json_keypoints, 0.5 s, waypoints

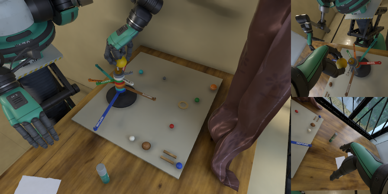R 462 -119 172, 0 0 -100, 100 0 0, 96, tips 15 -12 123, 21 106 124, 4 106 125, -13 107 122, -28 104 102. L 438 208 230, 0 1 -100, 46 89 0, 33, tips 15 -22 124, 24 -70 125, 6 -70 125, -11 -43 56, -22 -41 51. Base. Camera 894 -136 641, -47 49 -74, 72 69 0
{"right": {"points": [462.1, -119.4, 291.7, 403.8, -118.9, 171.9, 519.8, -119.0, 171.6], "thumb": [14.9, -12.0, 123.1], "index": [21.1, 105.6, 124.2], "middle": [3.9, 106.3, 125.3], "ring": [-12.6, 106.7, 121.6], "little": [-28.1, 104.4, 102.2]}, "left": {"points": [438.8, 207.7, 349.8, 450.6, 231.9, 229.9, 426.0, 185.0, 229.7], "thumb": [15.1, -22.0, 124.1], "index": [24.2, -70.1, 125.1], "middle": [5.9, -69.9, 124.9], "ring": [-10.5, -42.7, 56.0], "little": [-22.0, -41.5, 51.0]}, "base": [0.0, 0.0, 0.000]}

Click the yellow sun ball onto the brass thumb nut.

{"right": {"points": [462.0, -119.4, 291.8, 403.7, -118.9, 171.9, 519.7, -119.0, 171.6]}, "left": {"points": [413.6, 209.8, 336.0, 422.0, 227.5, 216.1, 404.2, 193.6, 216.0], "thumb": [17.3, -43.5, 118.2], "index": [22.7, -58.8, 122.4], "middle": [6.3, -59.5, 121.3], "ring": [-10.7, -43.0, 55.7], "little": [-21.2, -40.6, 51.7]}, "base": [0.0, 0.1, 0.000]}
